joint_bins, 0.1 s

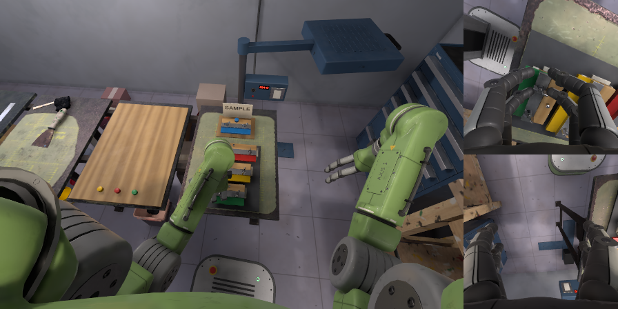R joints 18 -31 96 51 112 157 4, 434 -311 204, 0 0 -100, 0 100 0, 126, tips 18 -74 147, 18 74 147, -18 74 147, -18 -74 147. L joints -18 -29 53 83 52 -144 -82, 376 120 54, -4 9 -99, 91 41 0, 19, tips 18 17 146, 18 -17 146, -18 -18 147, -18 18 147. Torso joints 750. Base. Camera 100 11 783, 52 9 -85, 17 -99 0

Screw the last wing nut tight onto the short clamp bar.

128 128 128 128 128 128 128 255 128 128 128 128 128 128 128 128 128 128 128 128 130 121 141 119 132 129 167 38 128 128 128 128 128 128 128 128 128 128 128 128 128 128 128 128
